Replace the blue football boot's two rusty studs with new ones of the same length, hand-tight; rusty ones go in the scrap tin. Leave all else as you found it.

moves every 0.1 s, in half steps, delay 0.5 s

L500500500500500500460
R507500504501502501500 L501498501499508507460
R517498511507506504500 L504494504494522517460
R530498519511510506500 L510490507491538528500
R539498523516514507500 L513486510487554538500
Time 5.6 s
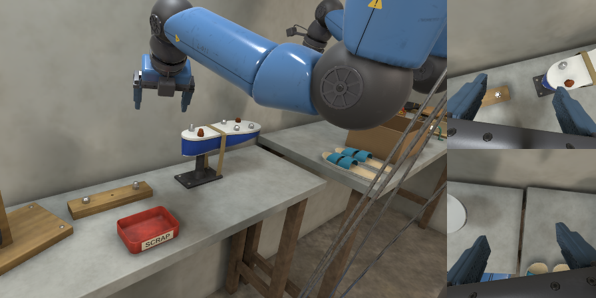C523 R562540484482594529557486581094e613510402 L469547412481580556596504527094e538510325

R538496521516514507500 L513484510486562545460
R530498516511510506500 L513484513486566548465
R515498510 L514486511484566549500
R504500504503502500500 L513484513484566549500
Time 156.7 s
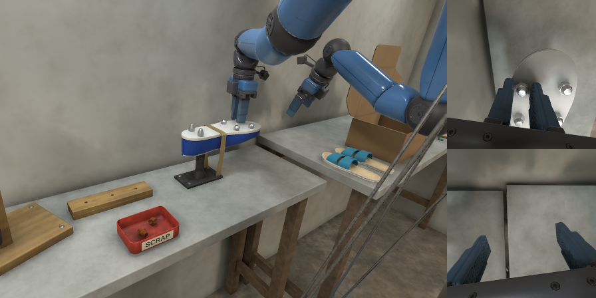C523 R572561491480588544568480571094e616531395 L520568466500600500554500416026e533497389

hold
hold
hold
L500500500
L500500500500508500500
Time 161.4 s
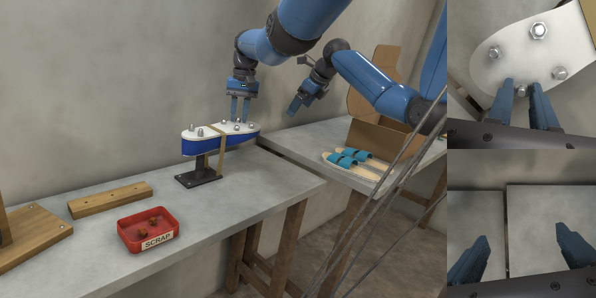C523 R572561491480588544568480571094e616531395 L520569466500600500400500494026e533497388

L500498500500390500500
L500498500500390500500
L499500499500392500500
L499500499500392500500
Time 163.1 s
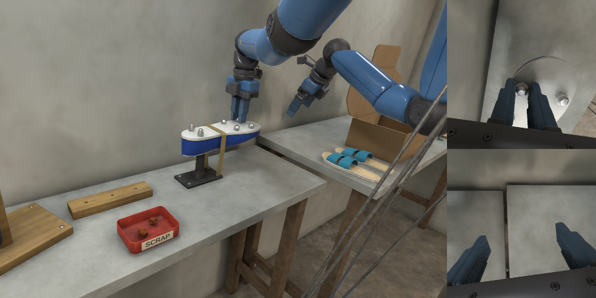C523 R572561491480588544568480571094e616531395 L520568466499600500569500428016e533497388

L500500500499598499500
L500500500499602499500
L500500500500602500500
L500500500500602500500
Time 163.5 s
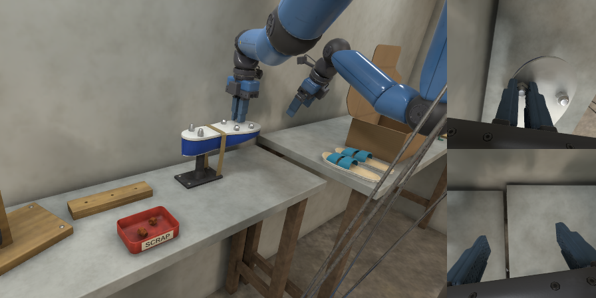C523 R572561491480588544568480571094e616531395 L520568466499600500567500426015e533497388

L500500500500600500500
L500500500500602500500
L500500500500602500500
L500500500500602500500
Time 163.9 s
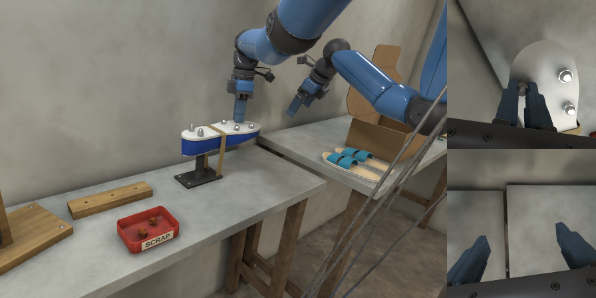C523 R572561491480588544568480571094e616531395 L520569466500600500504500400015e533497389

L500500500500602500500
L500500500500600500500
L500500500500600500500
L500500500500602500500
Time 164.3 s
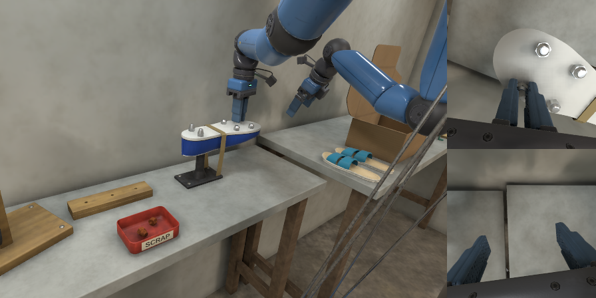C523 R572561491480588544568480571094e616531395 L520569466500600500433500426015e533497388

L500500500500602500500
L500500500500602500500
L500500500500602500500
L500500500500600500500
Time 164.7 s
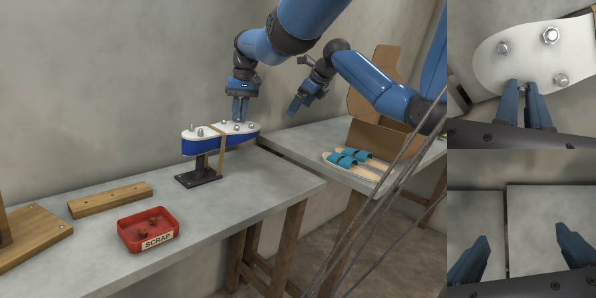C523 R572561491480588544568480571094e616531395 L520569466500600500400500495015e533497388

L500500500500588500500
L500500500500576500500
L500500500500562500500
L500500500500546500500
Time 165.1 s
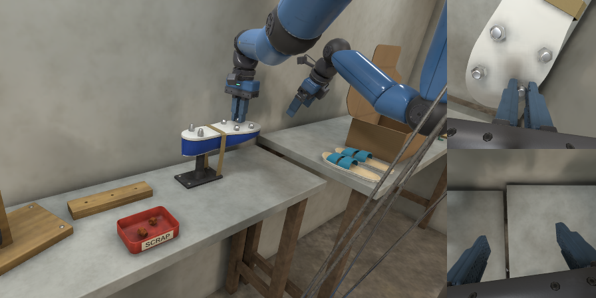C523 R572561491480588544568480571094e616531395 L520569466500600500425500567015e533497389

L500500500500528500500
hold
hold
L500500500500504500517
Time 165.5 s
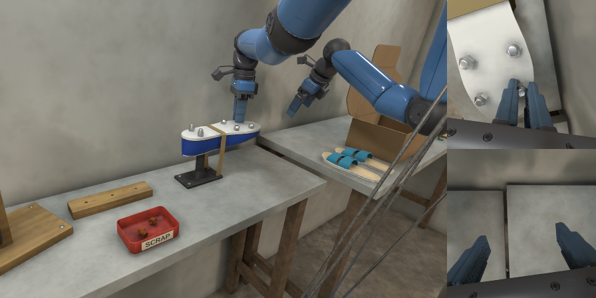C523 R572561491480588544568480571094e616531395 L520569466500600500483500599015e533497389

hold
hold
hold
hold
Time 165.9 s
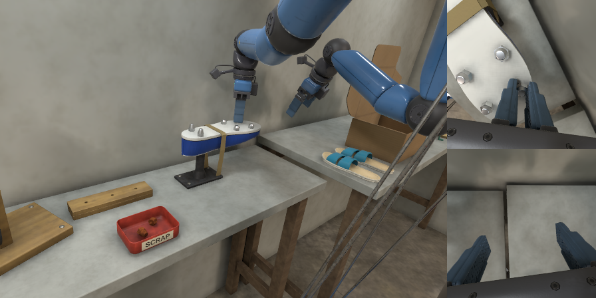C523 R572561491480588544568480571094e616531395 L520569466500600500504500600016e533497389

hold
L501496499
L501478499
L501458499
L500444494507500501500
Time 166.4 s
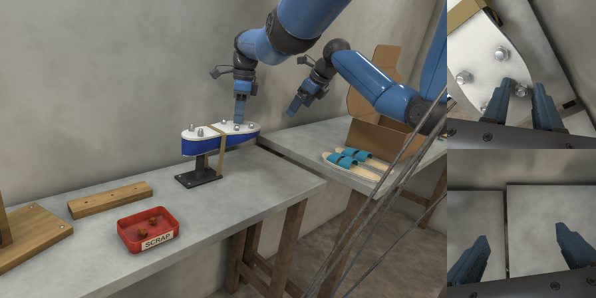C523 R572561491480588544568480571094e616531395 L520569466500600500505500600033e533497389

L503438486517500503500
L503446477527500504500
L503462472531500506537
L504472470533500504500
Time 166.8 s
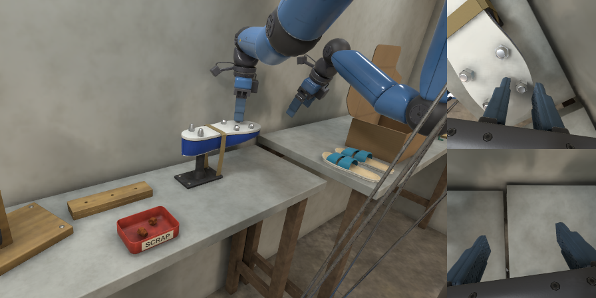C523 R572561491480588544568480571094e616531395 L520565466500600500506500600033e533497388

L506474472533500504500
L503476472534500506500
L504476470534500506500
L504474473533500504500
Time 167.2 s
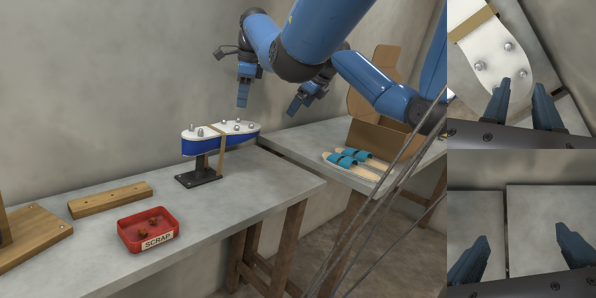C523 R572561491480588544568480571094e616531395 L520553463497599515506485599033e535508378

L504476476531500503500
L503482480524500504500
L503488486516500504500
L501494493507500501500
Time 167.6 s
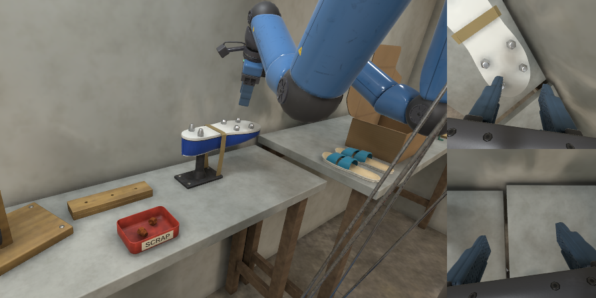C523 R572561491480588544568480571094e616531395 L521547456493591540507461592060e538520361

hold
hold
L500500500
hold
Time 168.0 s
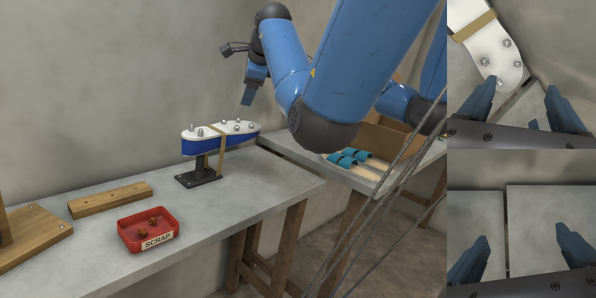C523 R572561491480588544568480571094e616531395 L522542451490581558509443582070e540527346

hold
hold
hold
hold
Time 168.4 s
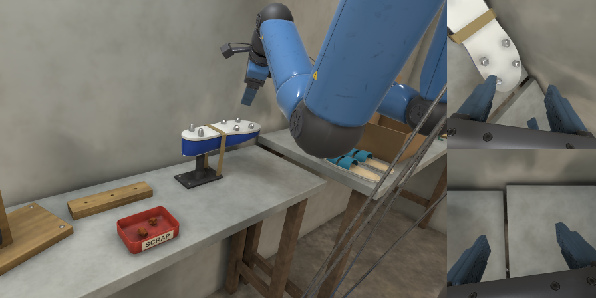C523 R572561491480588544568480571094e616531395 L522542451490580559509441581070e540528344

hold
hold
hold
hold
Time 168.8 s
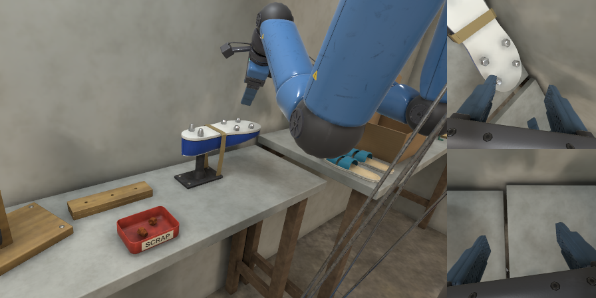C523 R572561491480588544568480571094e616531395 L522542451490580559509441581070e540528344

hold
hold
hold
hold
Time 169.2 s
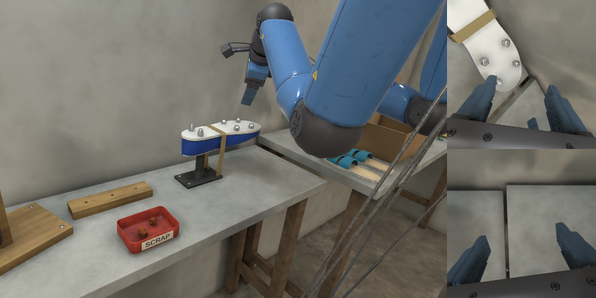C523 R572561491480588544568480571094e616531395 L522542451490580559509442581070e540528344

done
